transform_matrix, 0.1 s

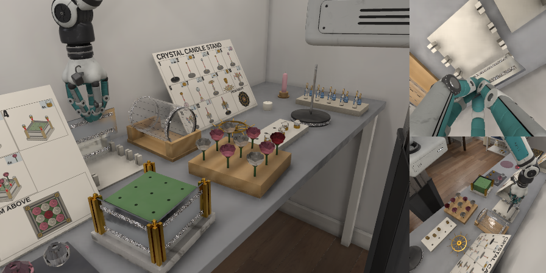R 699 119 156, 0 0 -100, 95 -31 0, 12, tips 0 -11 147, 7 -2 151, 8 13 147, -9 13 147, -10 -3 147. Base. Camera 109 699 431, 38 -83 -41, -91 -40 -3
matrix: 0.311 0.950 0.003 0.699 0.950 -0.311 0.000 0.119 0.001 0.002 -1.000 0.156; gripper: 0.012; thumb: 0.000 -0.011 0.147; index: 0.007 -0.002 0.151; middle: 0.008 0.013 0.147; ring: -0.009 0.013 0.147; little: -0.010 -0.003 0.147
base: 0.000 0.000 0.000

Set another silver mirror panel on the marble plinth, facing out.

matrix: 0.311 0.950 0.002 0.699 0.950 -0.311 0.000 0.119 0.001 0.002 -1.000 0.156; gripper: 0.000; thumb: 0.000 -0.007 0.144; index: -0.001 0.002 0.147; middle: 0.007 0.009 0.145; ring: -0.006 0.008 0.145; little: -0.005 -0.001 0.144
